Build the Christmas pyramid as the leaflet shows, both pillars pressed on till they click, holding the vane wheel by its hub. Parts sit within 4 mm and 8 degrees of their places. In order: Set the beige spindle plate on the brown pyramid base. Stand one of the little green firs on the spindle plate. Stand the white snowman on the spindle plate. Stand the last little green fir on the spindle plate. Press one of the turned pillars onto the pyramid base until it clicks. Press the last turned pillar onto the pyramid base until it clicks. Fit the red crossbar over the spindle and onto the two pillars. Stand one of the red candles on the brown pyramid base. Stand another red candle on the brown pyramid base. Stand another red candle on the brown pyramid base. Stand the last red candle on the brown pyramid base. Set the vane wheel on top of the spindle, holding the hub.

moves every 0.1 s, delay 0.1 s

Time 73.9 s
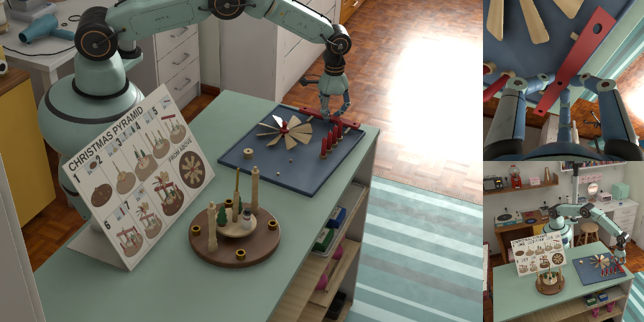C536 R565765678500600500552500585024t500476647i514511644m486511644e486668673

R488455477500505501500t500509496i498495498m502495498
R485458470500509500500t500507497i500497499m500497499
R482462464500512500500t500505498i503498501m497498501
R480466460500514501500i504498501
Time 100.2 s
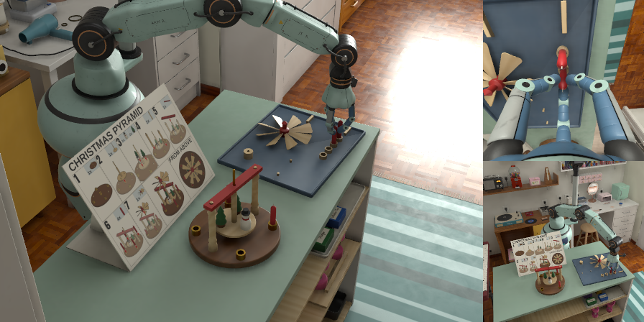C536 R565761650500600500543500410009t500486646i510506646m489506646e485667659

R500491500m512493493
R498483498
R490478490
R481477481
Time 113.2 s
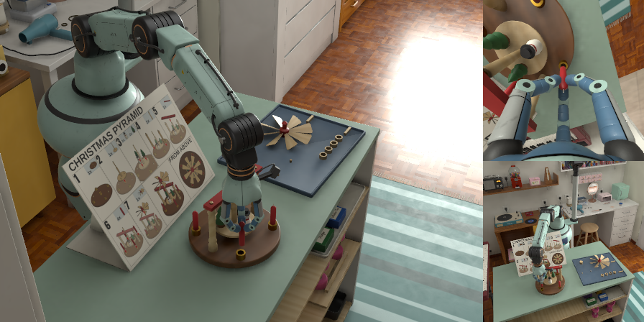C536 R495749529501600500505500400009t500488646i510506646m489506646e448662599

R500506499
hold
hold
hold
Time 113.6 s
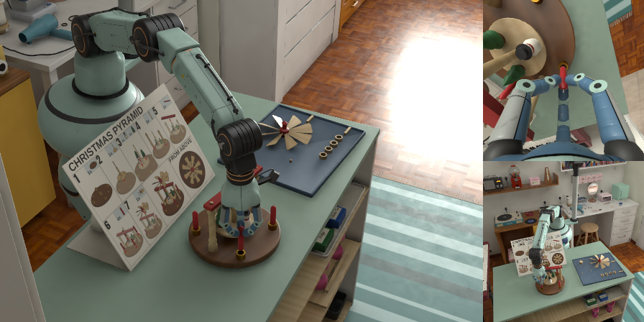C536 R495751529501600500505500400009t500488646i510506646m489506646e448663598

hold
R500503500
R500507500
R500509500
R500510500
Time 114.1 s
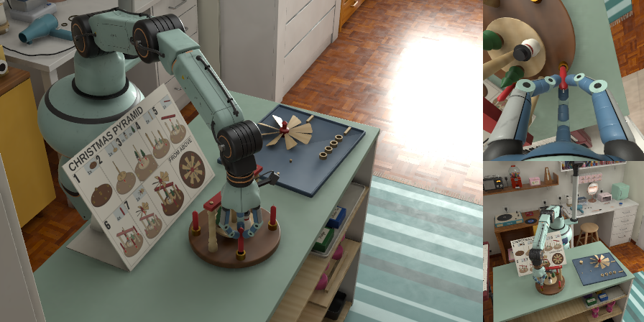C536 R495753529501600500505500400009t500488646i510506646m489506646e448664598

R500510500
R500509500499500500500
R500507500
R500504500
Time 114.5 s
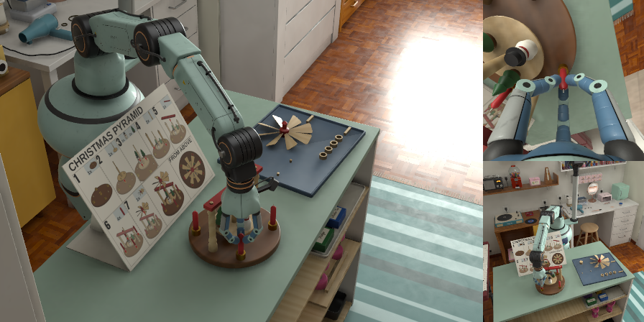C536 R495757529501600499505499400009t500488646i510506646m489506646e448665598

R500502500
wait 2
Rt500504498i493497497m506496497
R500499500t500501500i499500500m501500500
Rt500498500i502501500m498501500
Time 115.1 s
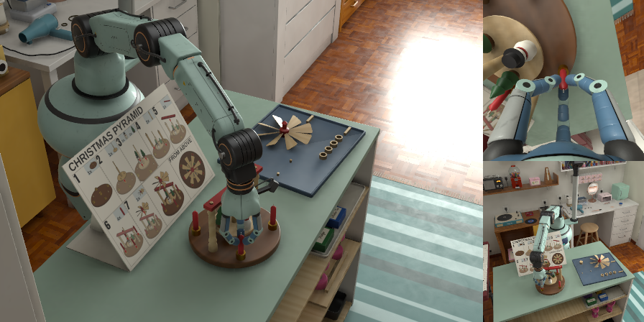C536 R495758529501600499505499400009t500487646i511506646m489506646e449666598

R500498500t500496500i504502500m497502500
R500489500t500489500i510506500m491505500
R501479501t500477500i521512500m480512500
R504472503t500477500i521512500m480512500
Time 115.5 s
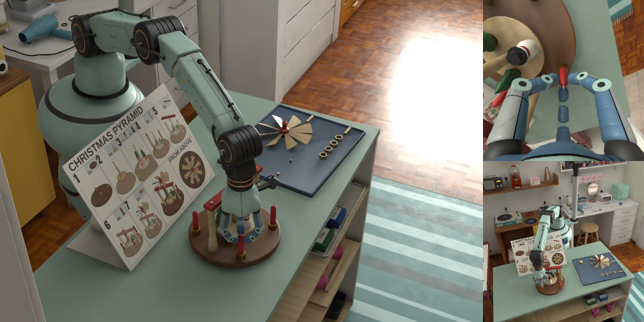C536 R495754529501600499505499400023t500480646i517509647m483509646e448665598

R509470507t500484500i515509500m485509500
R520473518
R531478530
R536483539501499501500
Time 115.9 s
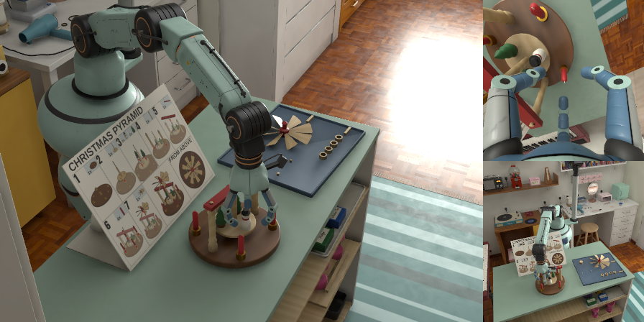C536 R502742535501600499505498400063t500460646i534520647m466520646e449658602

R535488544
R532491547
R528493549500499500500
R525494552
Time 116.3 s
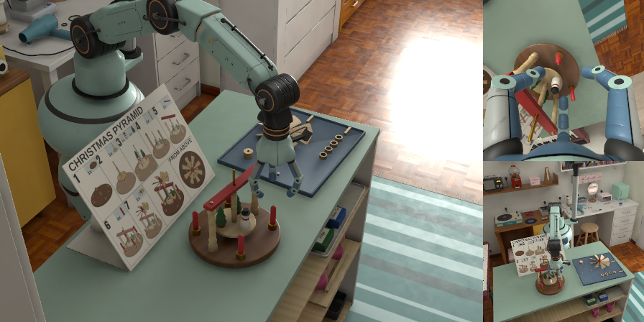C536 R517737554500600499506499400064t500460646i535520647m465520646e456651612

R523496553501499500500
R520497555501499500500
R517498555501499500500
R515498556
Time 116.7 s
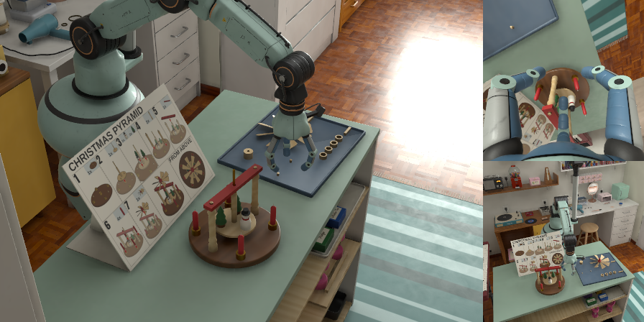C536 R526736578500600499507499400064t500460646i535520647m465520646e460643624

R512500556501499500500
R510501556
R508501557501499500500
R505502558
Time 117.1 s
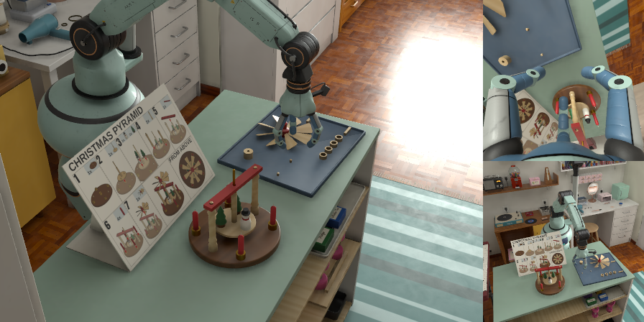C536 R532736602500600500509500400064t500460646i535520647m465520646e461636636

R503504558500498500500
R502505558
R500507557
R498509557
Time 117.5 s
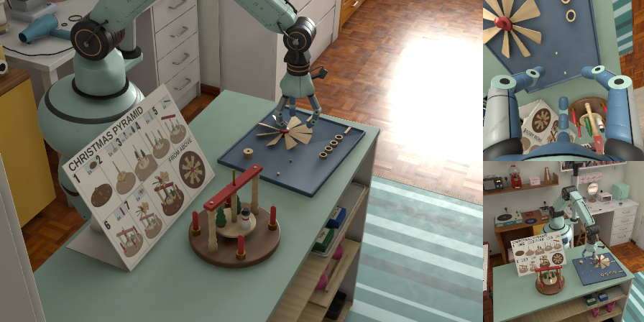C536 R533738628500600499511499401064t500460646i535520647m465520646e461630648

R496512556501499501500
R495516555
R494521552
R493527544
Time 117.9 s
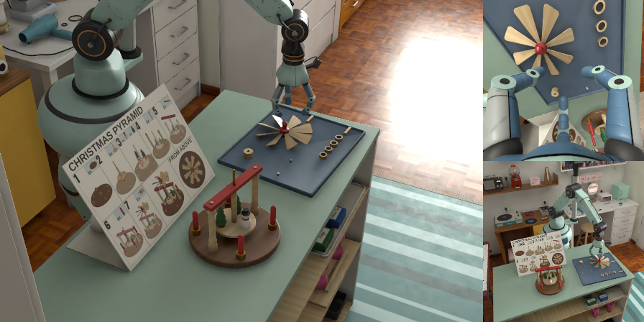C536 R531744652500600499512499401064t500460646i535520647m465520646e462628658

R493531534
R496526520
R499517508
R499511502
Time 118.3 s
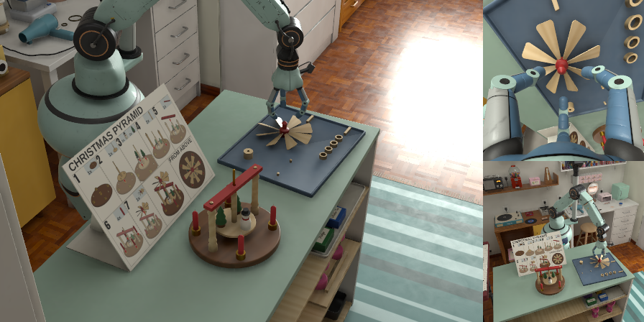C536 R529755665499600500511500401064t500460646i535520647m465520646e466632665

R500506500
hold
hold
hold
R500510501501501499500t500511500i490494500m510494500
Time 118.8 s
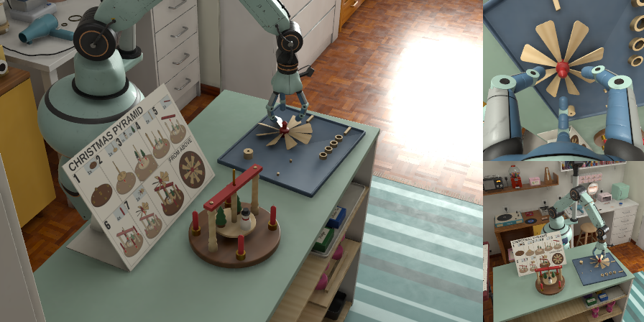C536 R529758665500600500512500401064t500460646i535520647m465520646e467633665

R500519502
R500521501t500512500i489494500m510494500
R500515500t500512500i489494500m510494500
R500510500t500511500i489494500m510494500
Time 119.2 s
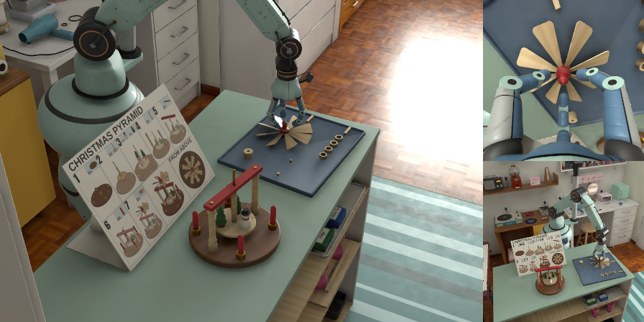C536 R529764665500600501511501401043t500470646i526515647m474515646e470637665

R500505500t500512500i489494500m510494500
R500502500t500511500i490494500m511494500
Rt500502499i496497498m504498498
Rt500507497i490494495m509495496
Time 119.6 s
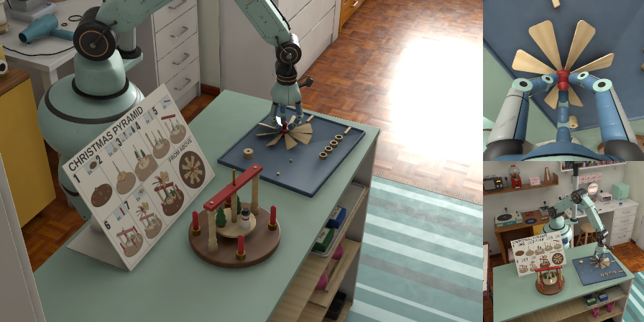C536 R529767665500600501511501401017t500484647i514508647m485509647e471638665

Rt500511495i485491491m514492492
Rt500514494i484491491m516491491
hold
R500499500
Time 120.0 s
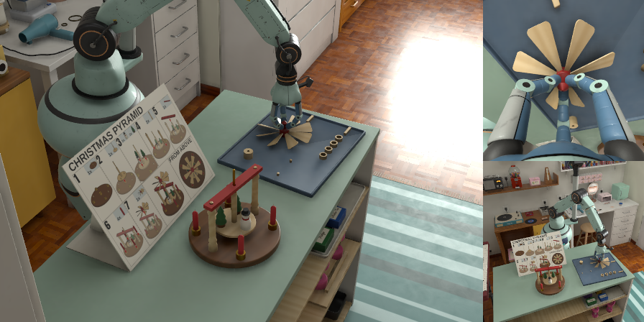C536 R529767665501600501511501401008t500487646i510506645m489506645e471638665

R500492500
R499482499
R497472492
R495466483
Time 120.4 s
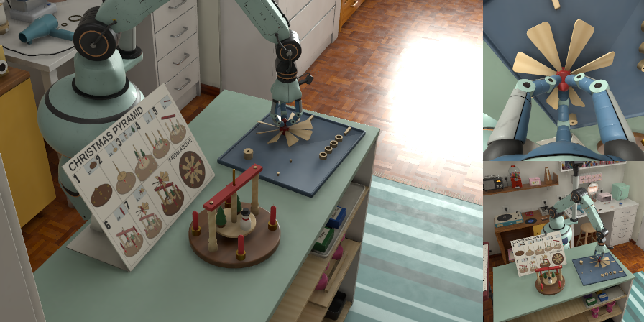C536 R529761665501600501511501401008t500488646i510506645m489507645e468634664

R491463471500501500500
R488463462
R486466456
R485470454500501501500
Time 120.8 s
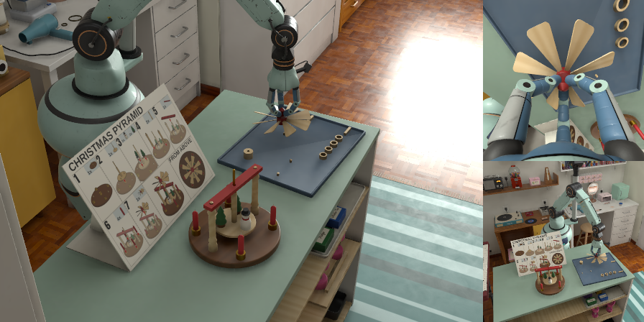C536 R525747654501600501510501400008t500488646i510506645m489507645e460626660

R485472453500502501500
R485473451500502501500
R485475451500502501500
R485476451500502501500
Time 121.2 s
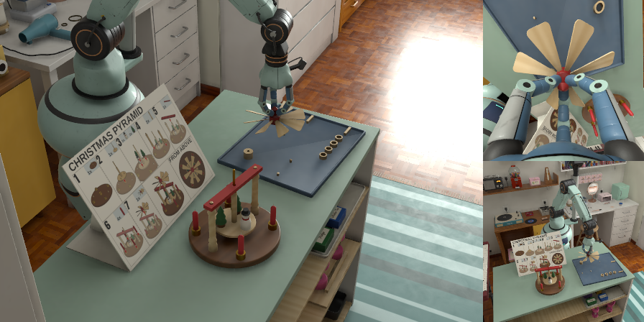C536 R519735633501600501508501400008t500488646i510506645m489507645e451620652

R484476450500502501500
R484477450499502501500
R484478450499502501500
R484478450500503501500
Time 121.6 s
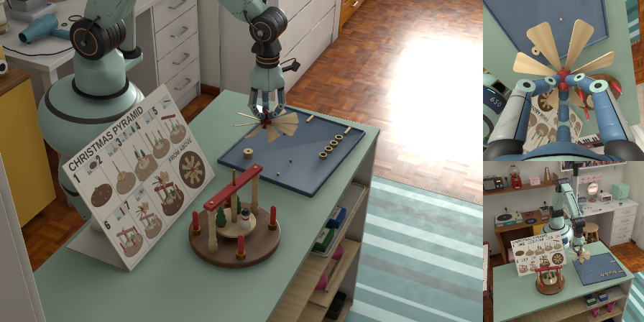C536 R512724611500600502505502400008t500488646i510506645m489507645e445618645

R484479450500503501500
R483479449500502501500
R483479449500502501500
R483480449500502501500
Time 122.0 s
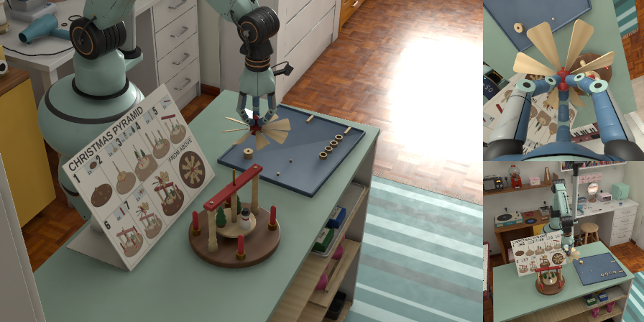C536 R504715589499600503501503400008t500488646i510506645m489507645e441618637

R484481449499502500500
R483482449499502500500
R484484453
R485488458500501501500
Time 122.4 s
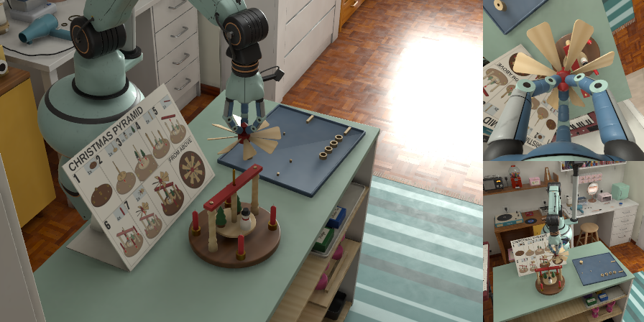C536 R495705564499600503498503400008t500488646i510506645m489507645e439624625

R489494470i485493491
R494500483
R497503492
R499503497
